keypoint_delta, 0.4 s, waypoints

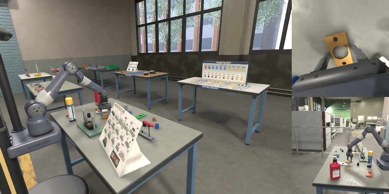R -396 568 1342, 0 100 0, -98 0 21, 73. Base. Camera 580, -1 29 96, 100 4 0

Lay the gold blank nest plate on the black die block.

R500500500476500505524500495 B500500500
